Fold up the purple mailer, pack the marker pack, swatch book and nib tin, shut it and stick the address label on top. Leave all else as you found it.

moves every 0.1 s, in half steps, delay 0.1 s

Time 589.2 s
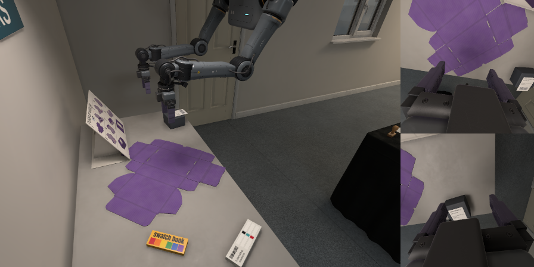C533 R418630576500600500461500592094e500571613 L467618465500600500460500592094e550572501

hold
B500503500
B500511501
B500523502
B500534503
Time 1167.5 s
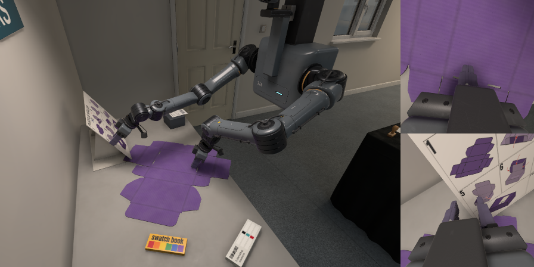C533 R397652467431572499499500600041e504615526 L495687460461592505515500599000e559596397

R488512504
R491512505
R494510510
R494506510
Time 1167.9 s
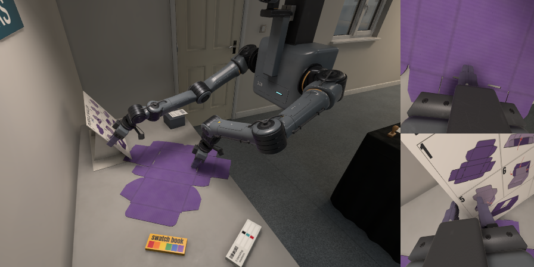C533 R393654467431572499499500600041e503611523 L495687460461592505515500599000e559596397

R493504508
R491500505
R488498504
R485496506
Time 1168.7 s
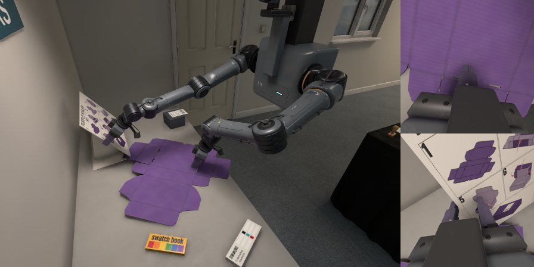C533 R388652466431572500499500600042e501601517 L495687460461592506515500599000e559596396

hold
hold
hold
hold
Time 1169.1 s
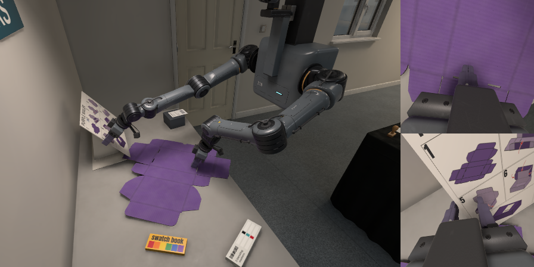C533 R388652466431572500499500600042e501601517 L495687460461592506515500599000e559596397

hold
hold
L518526504
hold
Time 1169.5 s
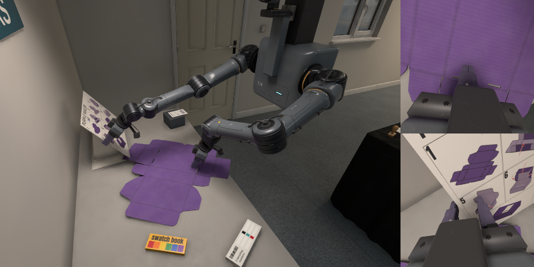C533 R388652466431572499499500600042e501601517 L495687461461592506515500599000e559596397

L519526506
R502504508
L522526507
hold
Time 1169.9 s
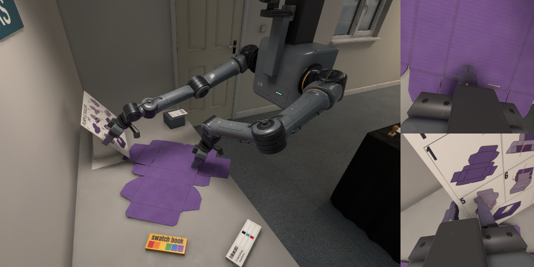C533 R388652466431572499499500600042e501601518 L495687461461592505514500599000e559596397

R502504508500502500500 L523526508
hold
L523526510
hold
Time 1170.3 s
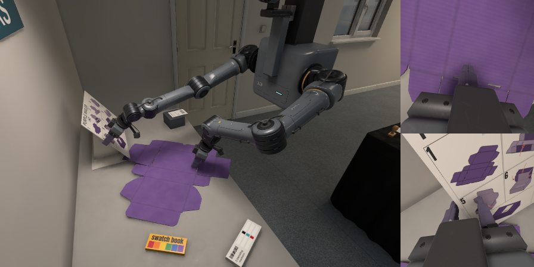C533 R388652467431572500500500600042e501602518 L495687461460592505514501599000e559596397

L523526510
L524526512
hold
R503504510 L524528512
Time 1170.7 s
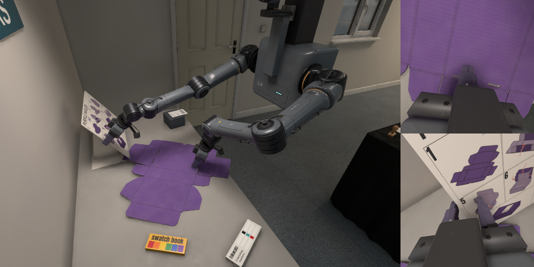C533 R388652466431572500500500600042e501602518 L496687461460592505514501599000e559597397

L524528512
hold
R503504510500502500500 L524526512
L525526514
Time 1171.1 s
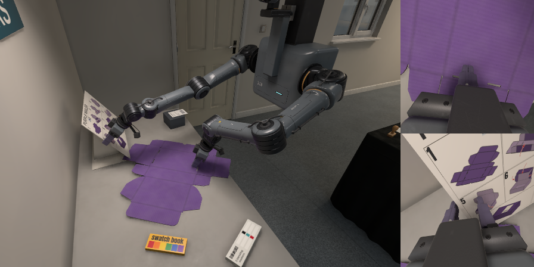C533 R388652467431572500500500600042e501603518 L496687461460592505514501599000e559597397

R505504509
L523528513
L523526513
L523526513
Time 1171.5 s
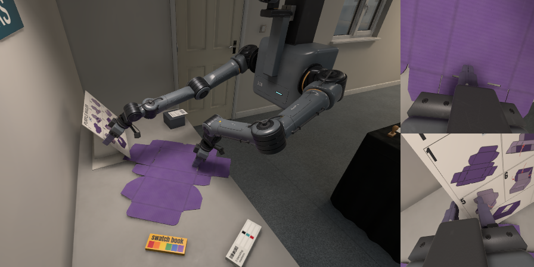C533 R389652467431572500501500600042e501603519 L496687462460592505514501599000e559597397

L524526515
hold
R505504509 L524526515
hold
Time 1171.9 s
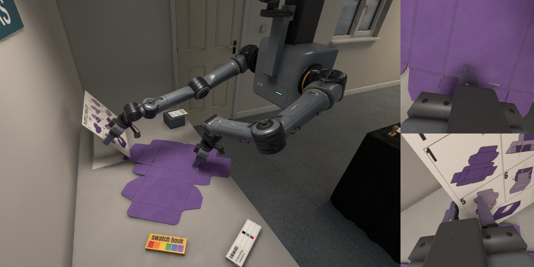C533 R389652467431572500501500600042e501603519 L497687462460592505514501599000e559597397

R502504508500502500500 L524526515
R502502508
L524526515
hold
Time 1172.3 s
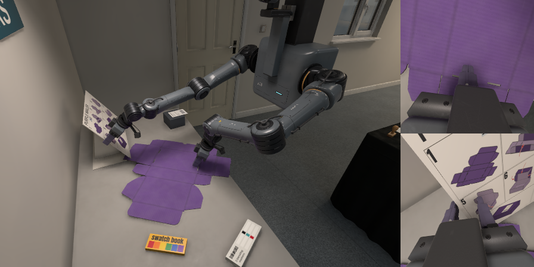C533 R389652467431572501501500600042e501604519 L497687463460592505514501599000e559597398

R502504508 L524526515
hold
L524526515
R503504510 L524526515
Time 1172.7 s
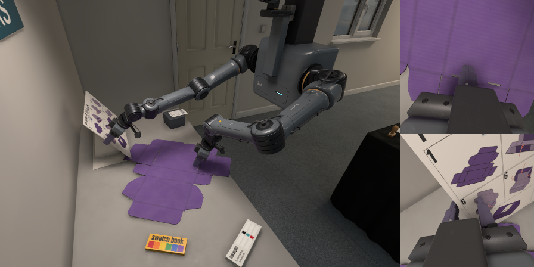C533 R389652467431572501501500600042e501604519 L497687463460592505514501599000e559597398

L526526516502500492500
hold
R502504508 L524526515
L524526515502502495500
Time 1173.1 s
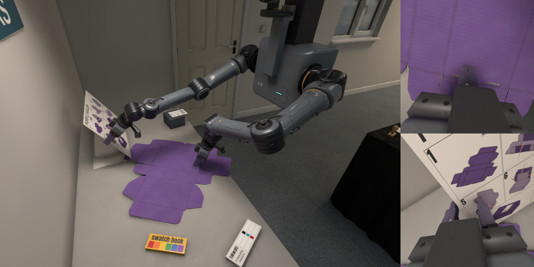C533 R389652467431572501501500600042e501605520 L498687464461592505513501599000e558598398

R503504510500502500500
L524526515
hold
L524526515
